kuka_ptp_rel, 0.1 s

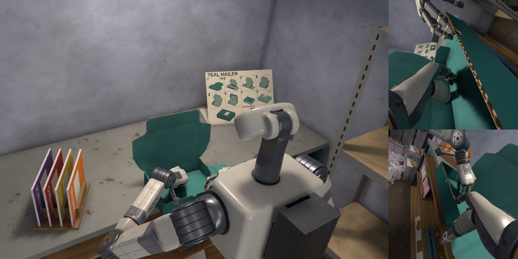R joints -6 34 -5 131 58 -69 -25, 400 -155 880, 14 19 -97, 57 79 24, 96, tips 15 -13 123, 22 104 125, 6 106 126, -10 40 66, -22 39 60. L joints 37 26 -55 104 45 -50 -41, 541 -18 860, 54 -8 -84, -1 99 -10, 18, tips 16 -30 124, 24 -61 124, 7 -65 125, -10 -40 66, -21 -39 60. Torso joints 701. Base. Camera -474 625 1923, 69 -49 -54, -53 -84 8

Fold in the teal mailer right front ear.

R: PTP_REL {A1 2.34, A2 1.06, A3 0.89, A4 -1.06, A5 2.27, A6 -1.27, A7 0.18}
R: SET_index({index_x 1.0, index_y 0.2, index_z 0.2})
L: PTP_REL {A1 -0.02, A2 0.01, A3 0.00, A4 0.07, A5 -0.06, A6 -0.03, A7 0.05}
L: GRIP(26.3)
